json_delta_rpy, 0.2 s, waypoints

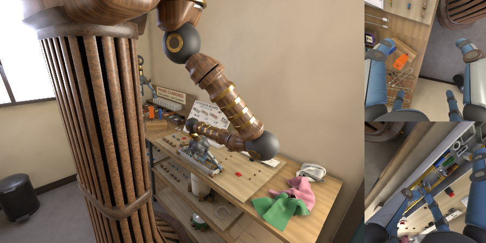R 414 -153 43, 34 -9 -94, 92 -19 35, 0, tips 0 -9 179, 140 0 163, 0 10 179, -139 0 163. L 452 480 345, 0 0 -100, -67 -75 0, 195, tips 0 110 179, 110 0 179, 0 -110 179, -110 0 179. Camera -393 -626 677, 72 58 -37, 63 -78 0

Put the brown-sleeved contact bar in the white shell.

{"right": {"position": {"x": -0.3, "y": -0.4, "z": -2.4}, "rotation": {"roll": 0.5, "pitch": 0.0, "yaw": 0.5}, "thumb": {"thumb_x": 0.0, "thumb_y": 2.2, "thumb_z": -1.2}, "index": {"index_x": -0.4, "index_y": 0.2, "index_z": 0.3}, "middle": {"middle_x": 0.0, "middle_y": -3.2, "middle_z": -1.9}, "ring": {"ring_x": 0.2, "ring_y": 0.0, "ring_z": 0.2}}, "left": {"position": {"x": 0.2, "y": 0.1, "z": -0.2}}}
